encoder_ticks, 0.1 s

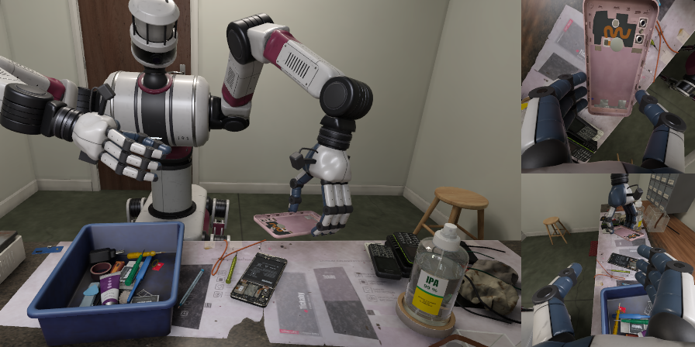R joints 156 27 58 95 15 -33 1, 671 81 236, 0 94 -34, 100 0 0, 83, tips 0 -50 146, 23 50 147, 0 50 147, -23 50 147. L joints 170 2 -30 73 32 -70 -7, 732 379 138, 6 -17 -98, -88 -48 3, 73, tips 0 51 145, 23 -39 147, 0 -39 147, -23 -39 147. Torso joints 29. Camera 1277 205 431, -93 12 -35, 10 99 6
3825,2360,2713,3125,2224,1675,2057,83,0,-50,146,23,50,147,0,50,147,-23,50,147,3981,2072,1706,2875,2412,1250,1965,73,0,51,145,23,-39,147,0,-39,147,-23,-39,147,29

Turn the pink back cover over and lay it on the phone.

3781,2288,2733,3062,2233,1695,2049,94,0,-57,145,23,55,147,0,55,147,-23,55,147,3983,2015,1644,2913,2530,1183,1752,58,0,44,145,23,-36,146,0,-36,146,-23,-36,146,28
